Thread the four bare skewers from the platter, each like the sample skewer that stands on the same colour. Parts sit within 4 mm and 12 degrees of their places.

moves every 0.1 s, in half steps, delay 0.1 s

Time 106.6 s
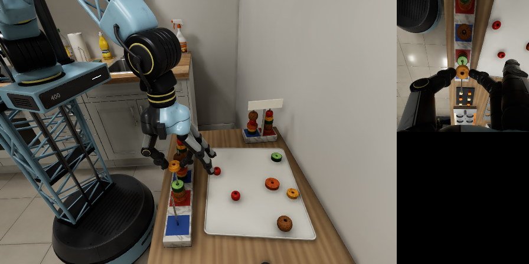C534 R481596347500600500600500500027t500473675i530602674m500523677r470596676e409444382

R500542500
R500556500
R497558501
R499546502
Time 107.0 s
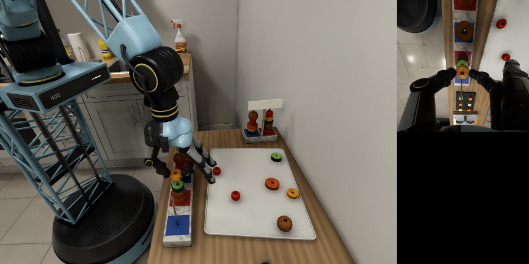C534 R481608347499600500600501500027t500473675i530602674m500523677r470596676e414449379

R499526502
hold
hold
hold
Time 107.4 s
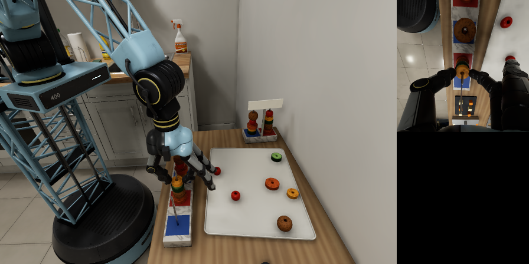C534 R481610347500600500600500500027t500473675i530602674m500523677r470596676e415451379

hold
R500504500t500506498i500505497m500493498r500499500
R500506500t500502499i500502499m500498499
R500506500t500499500i500500501m500501500r500501500
Ri500499501r500501500
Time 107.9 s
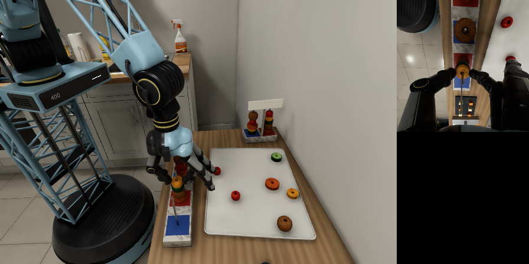C534 R481611347500600500600500500029t500473675i530603674m500525678r470595676e416452378

R500498500t500499500
R500494500t500499500i500498501m500501500
R500482500t500496500i500504498m500504500r500505497
R500466500t500492500i500511493m500508500r500513493
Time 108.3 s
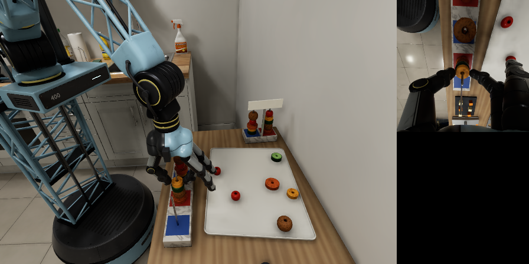C534 R481610347500600500600500500031t500471675i530601675m500526678r470596676e415451379

R501438498t500492500i500513491m500508500r500517490
R507416500500502500500t500495500i500510493m500506500r500516490
R537422503500506500500r500514490
R568448507500510500500i500512490r500511491
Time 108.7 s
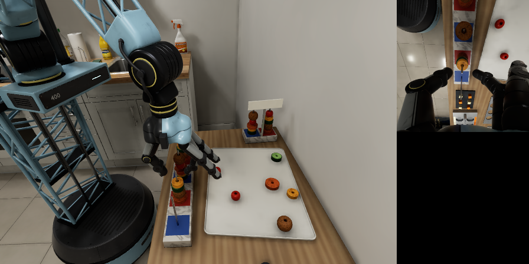C534 R482596347500600500600500499047t500464676i530612667m500534678r470615665e410444383

R590494505502510501500r500507494
R595530505502510501500i500509492
R592554506500510500500i500505496r500504496
R588564508498510499500i500505496
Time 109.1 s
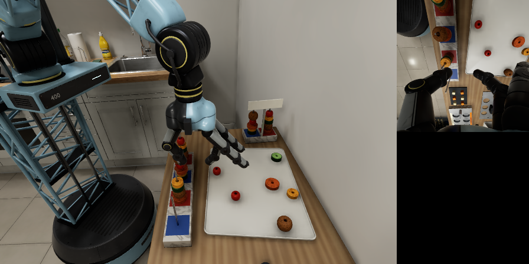C534 R500596348500600501600500492048t500464676i530620661m500534678r470622660e422454383

R581572508498512499500i500504496
R573580505498512499500r500505496
R564586504498510499500i500503497
R554584505499508497500i500503497r500503497
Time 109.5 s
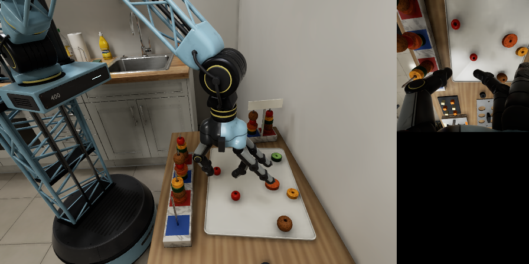C534 R517611349499600501599501483048t500464676i530621660m500535678r470624658e437471383

R532568502499506497500
R514546500
R506522499
Ri500503497
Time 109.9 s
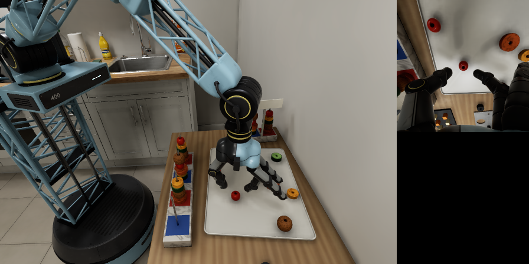C534 R523624350499600501598501480048t500464676i530621660m500535678r470625657e442480382

hold
R497500501
R497504501t500501500i500505496m500499500
R500524500t500505500m500495500
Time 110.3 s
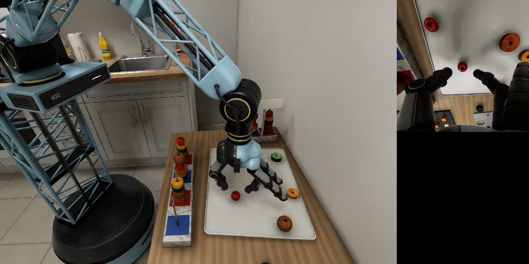C534 R523624350500600500598500480048t500464676i530621661m500534678r470625657e442480382

R500546500t500508500m500492500
R500546500t500511500m500490500
R499530502t500511500m500489500
R499512502t500501500m500499500
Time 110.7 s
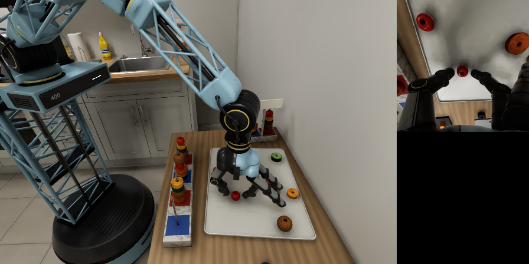C534 R523633350500600501598500480027t500474676i530625657m500524678r470625656e445485381

Rt500503499i500498502m500495498r500497503
Rt500505498i500494505m500491497r500493506
R500498500t500507498i500492506m500489497r500493506
R500486500i500492506r500492506
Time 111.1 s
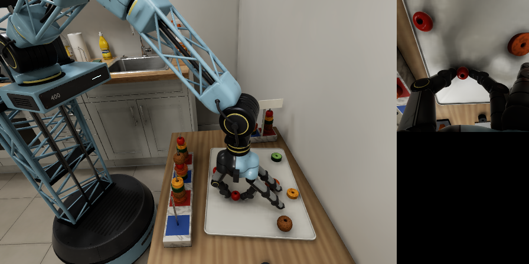C534 R523633350500600500598500480024t500475675i530621660m500522677r470621660e445485381

R496468499t500507498i500492506r500492506
R482438498500496500500i500492505r500492506
R466418497500492500500i500492505m500490497r500492505
R450410496500490500500i500492505r500492505
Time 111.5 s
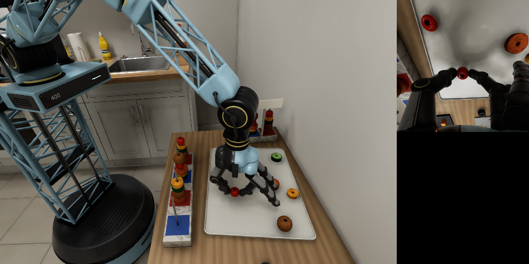C534 R521624349500600500598500482023t500475675i530610668m500522677r470611667e440476382

R438412495500490500500i500492505r500492505
R430418494502488501500i500492505r500492505e431420495
R422424494502488501500i500492504r500493504e430424494
R416430492501490503500e429428498
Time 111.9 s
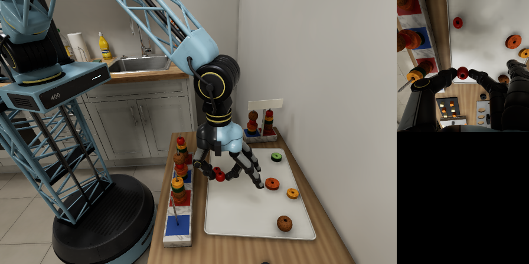C534 R507606349501600500600499490023t500475675i530601674m500522677r470602674e426458382

R413436493501490503500e428432503
R410450495502490501500i500497501r500498500
R411464494502492501500
R430486494501494503500r500498501
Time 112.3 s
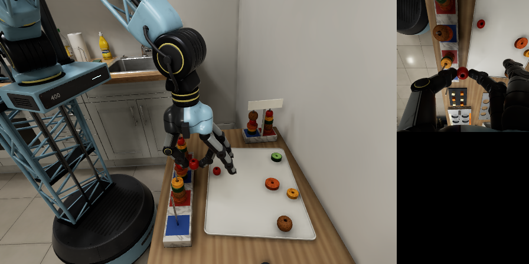C534 R489594348501600500600499498023t500475675i530596676m500522677r470597675e411444383

R456504497501496503500r500498501
R481510499
hold
R498500499502500501500
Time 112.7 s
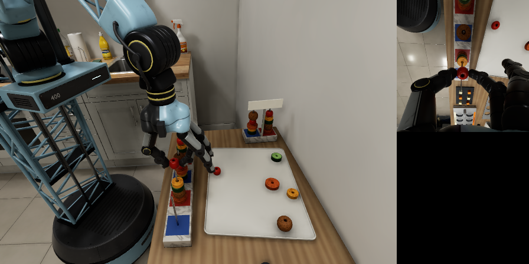C534 R481594347500600500600500500023t500475675i530595676m500522677r470595676e408443383

hold
hold
R500502500
R500508500
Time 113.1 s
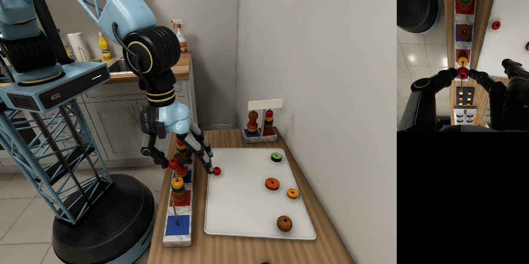C534 R481594347500600500600500500023t500475675i530595676m500522677r470595676e408443383

R500518500
R500526500
R499534502
R500540500
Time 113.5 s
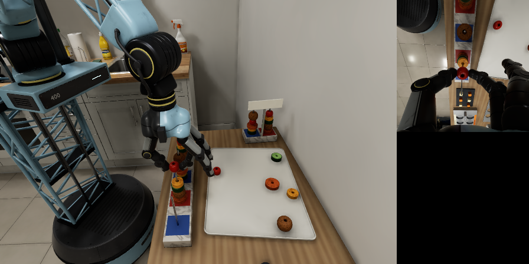C534 R481598347500600501600500500023t500475675i530595676m500522677r470595676e410445381

R500540500
R500532500
R497518501
hold
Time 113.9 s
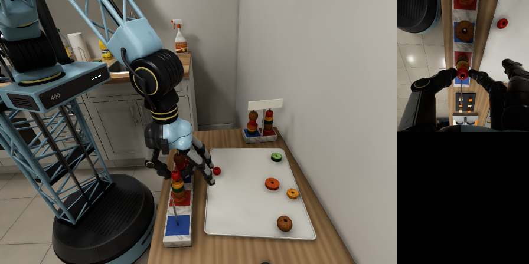C534 R481606347500600501600500500023t500475675i530595676m500522677r470595676e413449379

R500500500
hold
Rt500505499m500492498
R500502500t500502499m500497499
